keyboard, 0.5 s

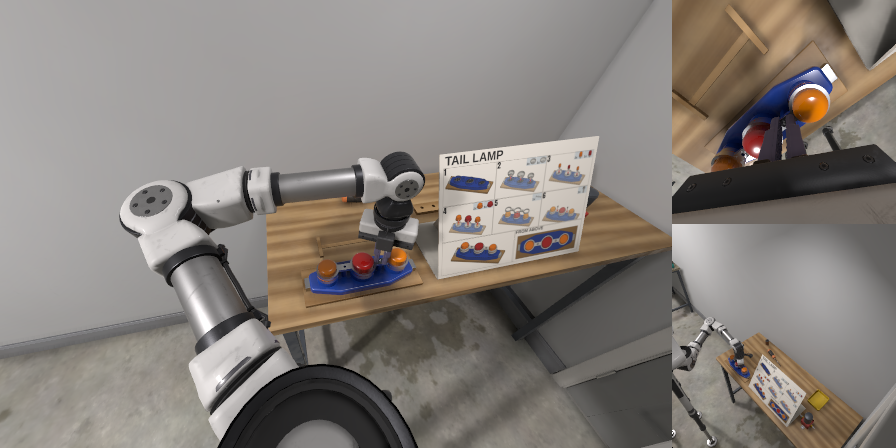R 105 458 342, -1 100 0, 96 1 -30, 8. Base. Camera 533, 0 71 70, 100 0 0

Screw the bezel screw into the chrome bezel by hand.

> d1 w1 k1 e60 x8
